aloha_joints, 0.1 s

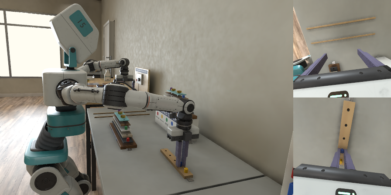R joints 109 67 -121 74 -79 79 -80, 478 -519 30, 0 0 -100, 100 -9 0, 15. L joints 114 50 -99 96 -74 98 -50, 469 269 179, 0 0 -100, 100 -9 0, 128. Torso joints 303. Base. Camera -3 -1174 477, 41 89 -20, 91 -41 4
[1.987, 0.875, -1.729, 1.671, -1.293, 1.705, -0.869, 1.00, 1.901, 1.172, -2.113, 1.297, -1.385, 1.379, -1.403, 0.11, 0.303, 0.000, 0.000, 0.000]

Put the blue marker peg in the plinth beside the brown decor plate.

[1.987, 0.876, -1.729, 1.671, -1.293, 1.705, -0.869, 1.00, 1.916, 1.174, -2.108, 1.301, -1.387, 1.398, -1.400, 0.00, 0.303, 0.000, 0.000, 0.000]
